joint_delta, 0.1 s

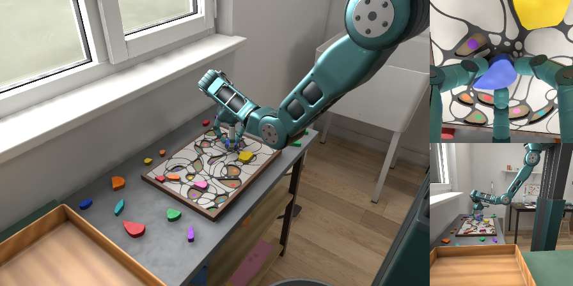R joints 13 24 79 -41 -105 -92, 477 -160 821, 0 0 -100, 36 93 0, 33, tips 0 -25 152, 22 13 152, -21 12 152. Torso joints 692. Base. Camera -17 576 1447, 49 -65 -58, -80 -60 -1

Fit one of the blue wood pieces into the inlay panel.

R499490512501520473485t500501499i499499500m502499500 B500500500
